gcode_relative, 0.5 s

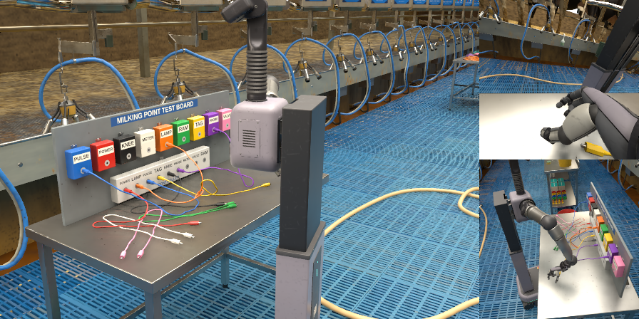R 92 -522 845, -44 -37 -82, -64 77 0, 28, tips 13 11 104, 13 67 105, 5 37 62, -8 34 55. Base. Camera -414 1398 1530, 33 -89 -30, -94 -35 0

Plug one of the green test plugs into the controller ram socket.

G91 G1 X9.2 Y22.7 Z5.9 A-0.1 B0.5 C1.0 S28.7
